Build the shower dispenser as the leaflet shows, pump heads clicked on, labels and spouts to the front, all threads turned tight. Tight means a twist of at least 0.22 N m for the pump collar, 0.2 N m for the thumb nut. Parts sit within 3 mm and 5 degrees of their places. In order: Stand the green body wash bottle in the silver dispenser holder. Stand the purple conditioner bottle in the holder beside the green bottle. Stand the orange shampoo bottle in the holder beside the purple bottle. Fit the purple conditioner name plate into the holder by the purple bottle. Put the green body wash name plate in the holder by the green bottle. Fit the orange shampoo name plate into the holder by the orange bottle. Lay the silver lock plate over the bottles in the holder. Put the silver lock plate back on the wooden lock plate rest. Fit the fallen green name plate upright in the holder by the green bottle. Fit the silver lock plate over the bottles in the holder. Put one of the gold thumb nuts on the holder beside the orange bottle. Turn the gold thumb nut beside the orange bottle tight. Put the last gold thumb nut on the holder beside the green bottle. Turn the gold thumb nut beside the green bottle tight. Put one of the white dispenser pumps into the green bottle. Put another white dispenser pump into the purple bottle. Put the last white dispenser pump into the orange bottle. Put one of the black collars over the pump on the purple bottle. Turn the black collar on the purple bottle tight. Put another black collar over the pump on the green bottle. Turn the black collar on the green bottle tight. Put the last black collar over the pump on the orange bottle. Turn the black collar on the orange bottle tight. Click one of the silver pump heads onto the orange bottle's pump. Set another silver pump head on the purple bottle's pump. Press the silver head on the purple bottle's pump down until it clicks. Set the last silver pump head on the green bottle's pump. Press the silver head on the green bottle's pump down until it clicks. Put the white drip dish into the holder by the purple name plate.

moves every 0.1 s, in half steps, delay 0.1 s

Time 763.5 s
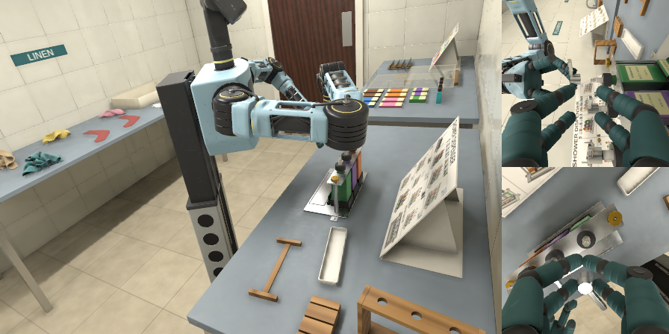C527 R550612488500600501411500455002t519488628i519506625m481516631r481484630e539567413 L548620517504499400502600499024t519520631i519480631m481480631r481520631e509573618

Rt500517492i500478488m500469484r500530484
R498500498t500529482i500462471m500456468r500543468
Rt500524484i500468473m500456465r500544465
Rt500515491i500479484m500461473r500539473
Rt500509495i500487491m500468481r500532481
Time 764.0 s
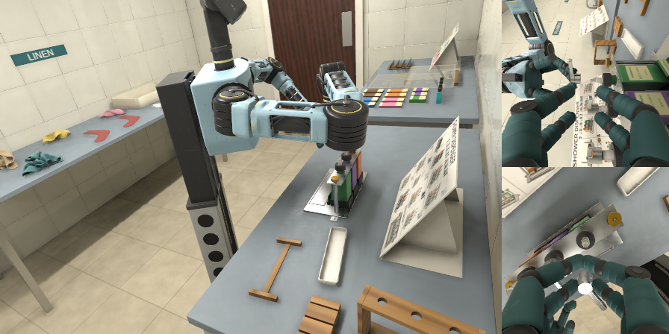C527 R550613488500600501411500455000t519492626i519502623m481515630r481484630e539568412 L548620517504499400502600499024t519520631i519480631m481480631r481520631e509573618

Rt500503499i500495497m500476488r500524488
Rt500497502i500504502m500485494r500515494
Rt500491504i500512505m500495498r500506498
Rt500490504i500514506m500497499r500503499
Rt500500499i500500501m500486495r500514495
Rt500517491i500477486m500468482r500532482
Rt500529482i500462470m500455466r500544467
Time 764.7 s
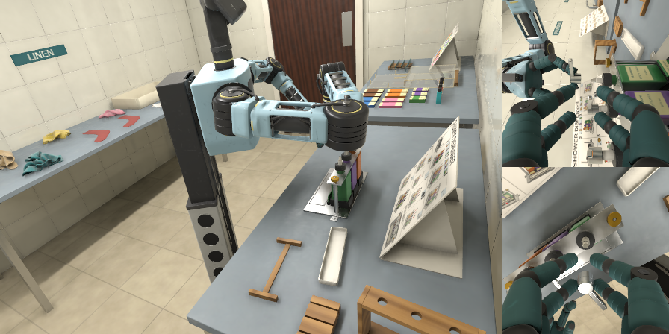C527 R550613488499600501411500455008t519486629i519510627m481516631r481484630e539568412 L548620517504499400502600499024t519520631i519480631m481480631r481520631e509573618

Rt500522486i500469475m500456466r500544466
Rt500515492i500479485m500461473r500539474
Rt500509496i500487492m500468481r500532481
Rt500503499i500495497m500476488r500524488
Rt500497502i500504502m500485494r500515494
Rt500491504i500512505m500495498r500506498
Rt500490504i500514505m500497499r500503499
Rt500504498i500495498m500480492r500519492
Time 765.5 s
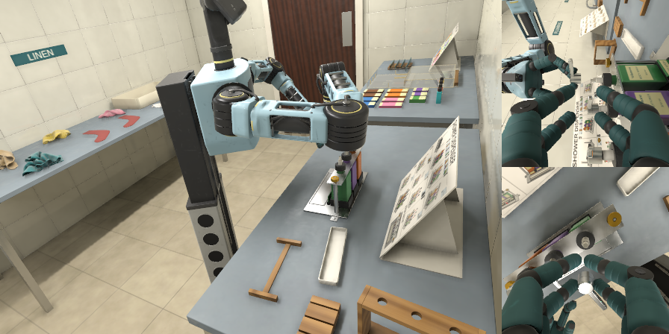C527 R550613488500600501411500455006t519486629i519509626m481517631r481484630e539568412 L548620517504499400502600499024t519520631i519480631m481480631r481520631e509573618

Rt500521488i500473482m500463477r500536478
Rt500529481i500463470m500455465r500545465
Rt500518488i500474479m500458468r500543468
Rt500512494i500483489m500464477r500536477
Rt500506497i500491495m500471484r500529484
Rt500500501i500499499m500479490r500521490
Rt500494503i500507504m500489496r500511496
Rt500489504i500515506m500497499r500503499
hold
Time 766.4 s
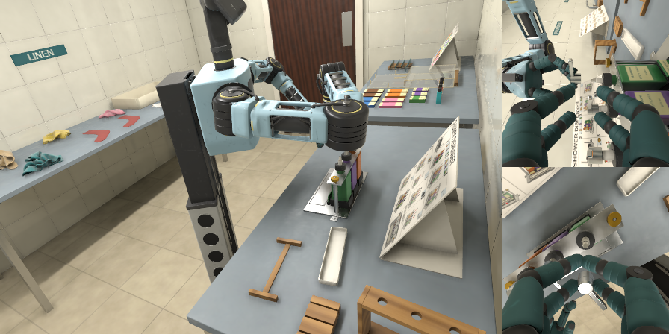C527 R550613488500600501411500455000t519490627i519504624m481516631r481484630e539568412 L548620517504499400502600499024t519520631i519480631m481480631r481520631e509573618

Rt500506497i500493496m500480491r500520491
Rt500522489i500470481m500463478r500537478
Rt500529482i500461469m500455465r500545465
Rt500519487i500473478r500544466
Rt500514492i500481486m500461473r500539473
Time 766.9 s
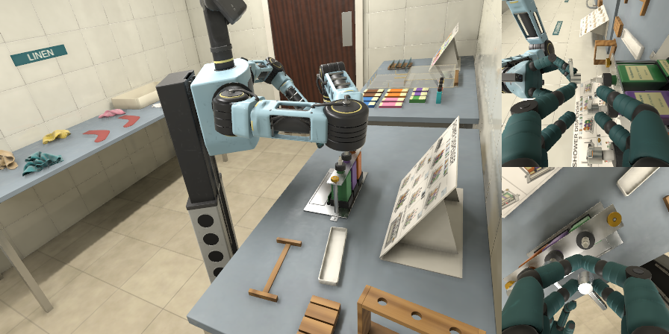C527 R550613488499600501411500455000t519492626i519502622m481516630r481485630e539568412 L548620517504499400502600499024t519520631i519480631m481480631r481520631e509573618

Rt500509495i500488492m500467480r500533480
Rt500503499i500496498m500475488r500525488
Rt500497502i500504502m500484493r500516493
Rt500491504i500513506m500493498r500506498
Rt500489504i500515506m500497499r500503499
Rt500502499i500498499m500482493r500518493
Rt500520490i500475484m500465479r500535479
Rt500529482i500462470m500455465r500545465
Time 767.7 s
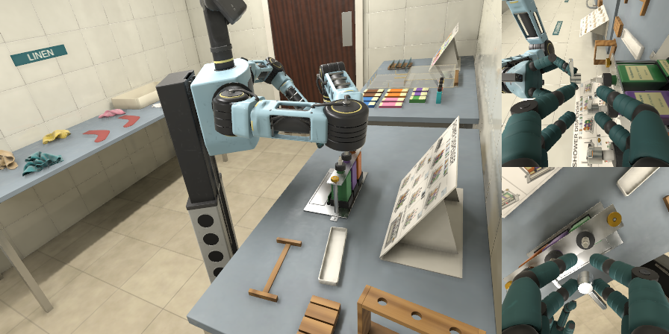C527 R550613488500600501411500455007t519486628i519509626m481516631r481484631e539568412 L548620517504499400502600499024t519520631i519480631m481480631r481520631e509573618

Rt500520486i500472477
Rt500515491i500480485m500460471r500540472
Rt500509495i500488492m500467480r500533480
Rt500503499i500495498m500474487r500526487
Rt500497502i500504502m500483493r500517493
Rt500491504i500512505m500492497r500507497
Rt500489504i500516506m500497499r500503499
Rt500502499i500499500m500482493r500518493
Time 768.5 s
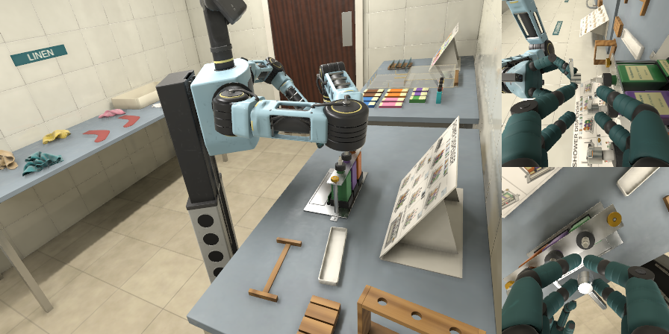C527 R550613488500600501411500455006t519486629i519508625m481516631r481483631e539568412 L548620517504499400502600499024t519520631i519480631m481480631r481520631e509573618

Rt500520490i500476485m500465479r500535479
Rt500529482i500462471m500455465r500545465
Rt500520486i500472477
Rt500515491i500480485m500460472r500540472
Rt500509495i500487492m500467479r500533480
R500500496t500503499i500495498m500474487r500526487
R507504480t500497502i500503502m500483493r500517493
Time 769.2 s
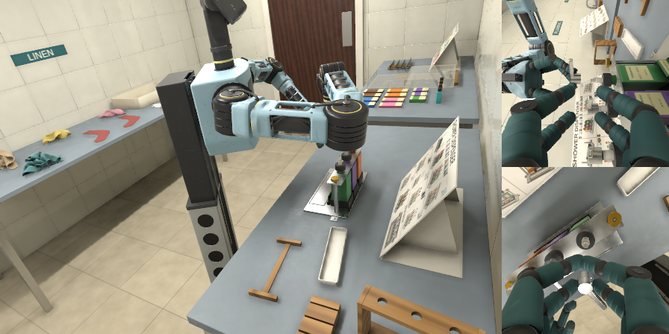C527 R550613488500600501411500455000t519492626i519502622m481515630r481484630e539568412 L548620517504499400502600499024t519520631i519480631m481480631r481520631e509573618

R514510463502500502500t500491504i500512505m500493497r500508497
R521514449t500489504i500515506m500497499r500503499 L490500493
R522516445502502502500t500498501i500504502m500488496r500512496 L483498487500502500500
R515518459t500516492i500480489m500469483r500530484 L471498476500504500500
R508518476500500502500t500529482i500463472m500456467r500543468 L464498466500506500500
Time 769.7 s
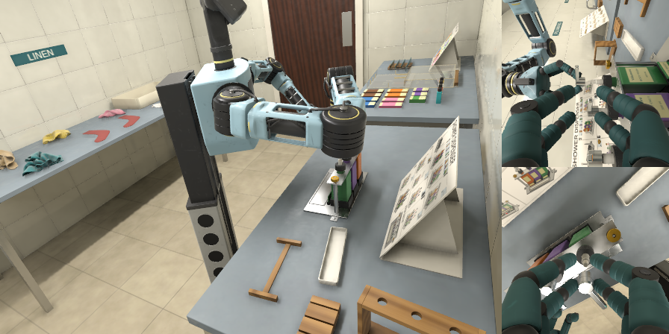C527 R554615480498600502411499455011t519484629i519512627m481517631r481484631e536568407 L547620516504499400502600499024t519520631i519480631m481480631r481520631e508573618

R503516492t500524484i500468474m500456465r500544465 L461498455500508502500
R500514498500500500500t500517490i500477482m500458469r500542469 L463498448502510502500
R498512498t500511494i500485490m500465477r500535477 L474498442502510502500
R498510498t500505498i500492496m500472485r500528485 L482498441502508502500
R498510498t500499501i500500501m500480491r500520491 L489498447500506502500
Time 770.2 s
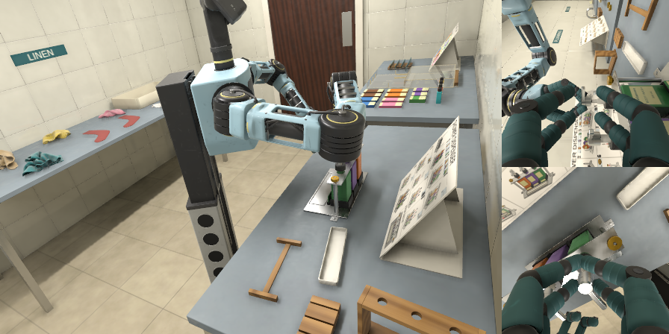C527 R555618479498600502410499455000t519492625i519502622m481515630r481485630e534570405 L541620506498500400501600500024t519520631i519480631m481480631r481520631e512575616

Rt500493503i500509504m500490496r500510496 L493496459500504500500
R496506500t500489504i500515506m500497499r500503499 L496498476
Rt500497502i500505503m500488496r500511496
Rt500515493i500482490m500470484r500530484
Rt500528483i500464472m500457468r500543468
